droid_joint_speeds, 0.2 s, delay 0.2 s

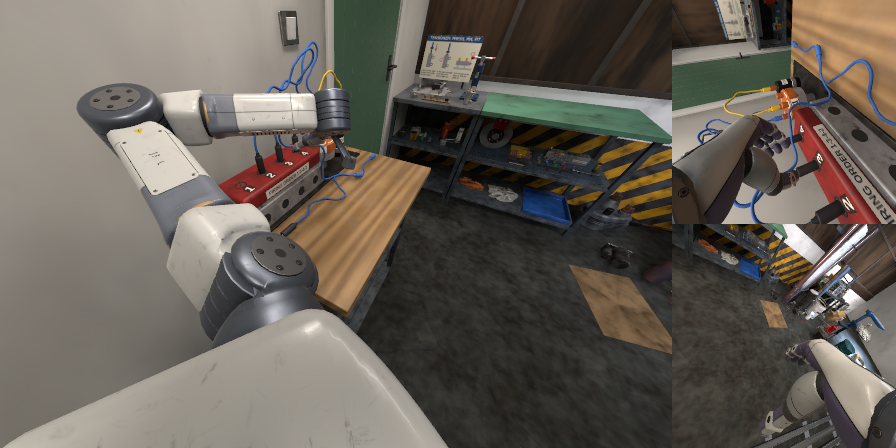R joints 76 34 -61 109 51 -98 61, 574 -116 137, 0 0 -100, 100 0 0, 96, tips 15 -12 123, 21 106 124, 4 106 125, -13 107 122, -28 104 102. L joints 57 116 -53 125 45 -94 24, 271 666 213, -50 66 -56, -82 -57 6, 35, tips 15 -22 125, 21 -72 125, 4 -72 126, -13 -72 121, -28 -75 109. Torso joints 565. Base. Head 64 43. Camera 86 74 481, 32 65 -69, 90 -44 0

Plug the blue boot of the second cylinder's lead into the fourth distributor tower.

[0.00, 0.00, 0.00, 0.01, 0.00, 0.00, 0.00, 0.00, 0.000, 0.000, 0.000, 0.000, 0.000, 0.000, 0.000, 0.000, 0.000, 0.000, 0.000, 0.000, 0.000, 0.000, 0.000, 0.15, -0.21, 0.06, -0.14, 0.00, 0.15, 0.42, 0.63, 0.000, 0.000, 0.000, 0.000, 0.000, 0.000, 0.000, 0.000, 0.000, 0.000, 0.000, 0.000, 0.000, 0.000, 0.000, 0.000, 0.000, 0.000, 0.00, 0.00, 0.00]
